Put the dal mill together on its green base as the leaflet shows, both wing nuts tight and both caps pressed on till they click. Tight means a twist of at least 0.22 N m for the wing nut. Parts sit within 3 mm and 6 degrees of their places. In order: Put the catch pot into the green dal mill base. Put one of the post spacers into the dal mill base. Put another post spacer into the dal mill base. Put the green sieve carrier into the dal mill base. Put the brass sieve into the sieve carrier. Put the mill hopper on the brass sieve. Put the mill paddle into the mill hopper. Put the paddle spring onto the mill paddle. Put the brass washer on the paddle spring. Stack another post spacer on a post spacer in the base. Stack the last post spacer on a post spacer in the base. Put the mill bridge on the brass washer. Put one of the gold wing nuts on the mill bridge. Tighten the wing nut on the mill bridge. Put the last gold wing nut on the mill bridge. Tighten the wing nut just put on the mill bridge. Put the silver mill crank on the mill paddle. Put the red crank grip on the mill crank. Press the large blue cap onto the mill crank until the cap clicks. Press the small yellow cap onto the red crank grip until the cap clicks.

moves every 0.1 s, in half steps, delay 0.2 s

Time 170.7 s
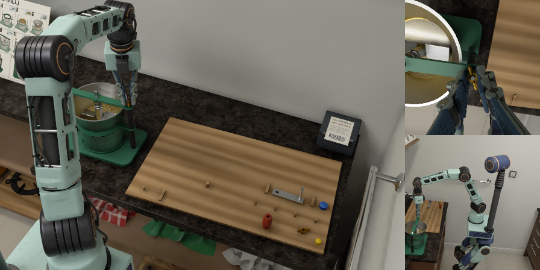C545 R452739529500600499600500495015e427645449

R500502498500606500500
R500502498500606500500e474506505
R500502498500606500500
R498502498500606498500
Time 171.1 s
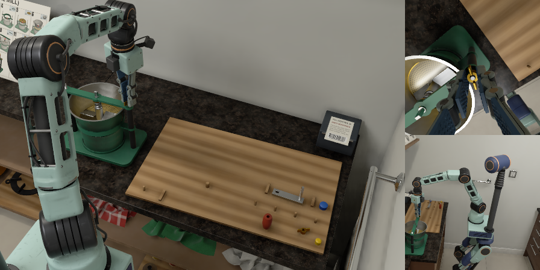C545 R452739529499600499566500425015e423646450

R498502498500608498500
R498502498502598500500
R498502498500562500500
R498502498500522500500
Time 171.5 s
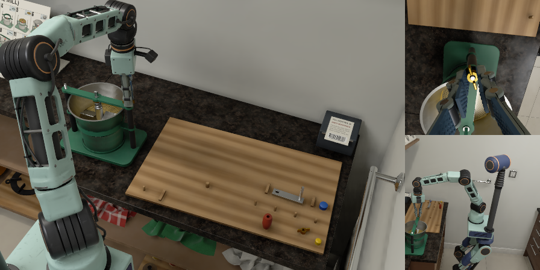C545 R452739529499600499492499400015e418648452

hold
hold
R500500500500500500500
hold
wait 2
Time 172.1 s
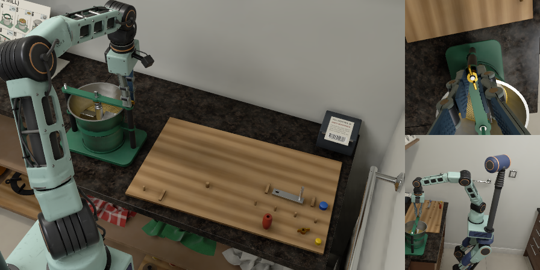C545 R452739529499600500473500404015e416648452

R500500500500490500529
R498502500500476500500
R498500500500442500500
R500500500498408500500
R502498500498392500500
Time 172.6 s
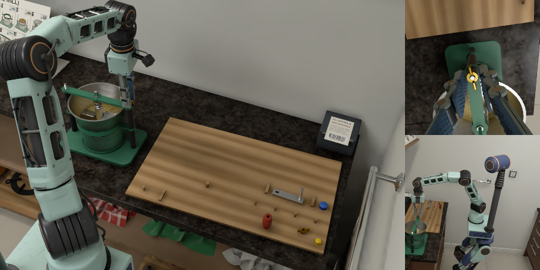C545 R452739529499600500481500402027e417648451

R502500500500390500500
R500500500500390500500
R500500500498390500500e518496496
R500500502498390500500
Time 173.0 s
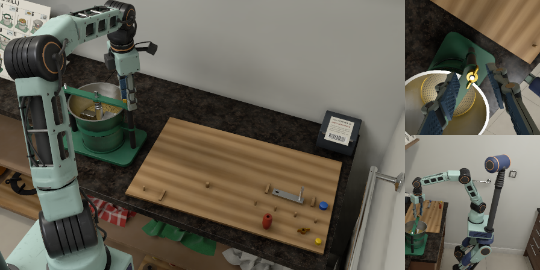C545 R452739529500600499554499416044e422646450

R500500500500388500500
R500500500500390500500
R500500500498390500500
R500500500498390500500
